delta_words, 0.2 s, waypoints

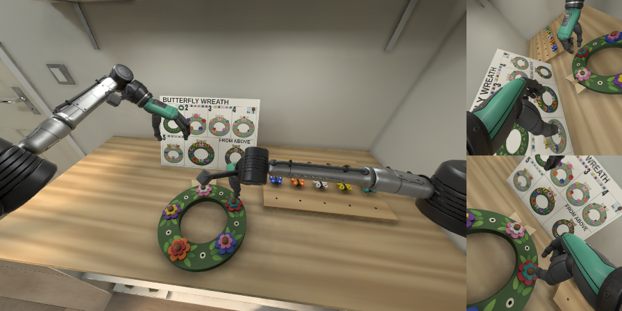R 1 405 322, -1 100 0, -25 0 97, 14, tips 15 27 124, 15 67 126, 6 44 74, -10 40 66, -21 39 60. L -222 304 484, 0 100 0, -100 0 -9, 78, tips 15 0 124, 21 -93 125, 4 -93 125, -12 -93 122, -27 -91 108. Base. Head 3 32. Camera 481, 0 63 78, 100 1 0

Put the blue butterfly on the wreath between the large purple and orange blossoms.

R right 28 up 6 away 11 tipnear 1 ccw 11 open 16t500489500i500510500m500500500r500500499l499500500 L right 0 open 1t500500500i500500500m500500500r500500500l499497498
